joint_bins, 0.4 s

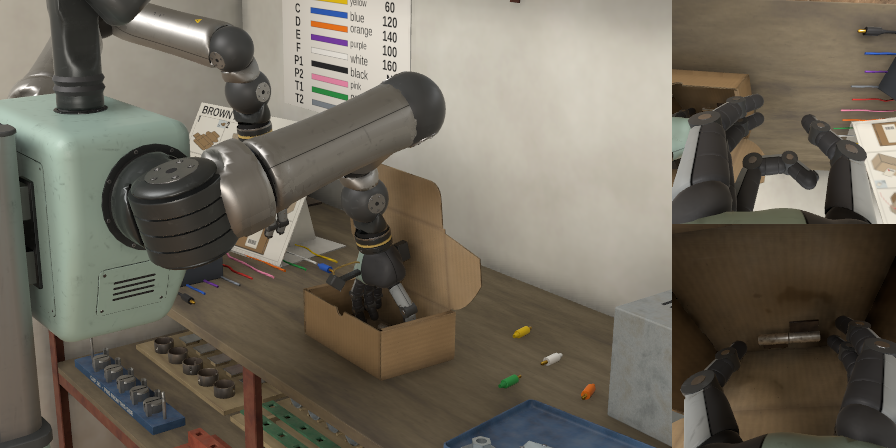R joints 106 3 -120 88 -61 2 89, 581 6 885, 24 -2 -97, 7 100 0, 94, tips 0 -54 145, 23 64 146, 0 58 147, -23 81 143. L joints 131 45 -118 125 -73 15 73, 475 213 1035, 15 -1 -99, 7 100 0, 44, tips 0 30 147, 23 -31 146, 0 -31 147, -23 23 93. Torso joints 712. Base. Camera -498 -1326 1591, 56 77 -30, 81 -59 -1

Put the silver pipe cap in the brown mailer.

156 143 143 157 112 144 140 159 128 131 128 128 117 128 128 121 128 128 117 128 128 127 128 127 128 128 128 89 128 128 128 128 128 128 128 128 128 128 128 128 128 128 128 128
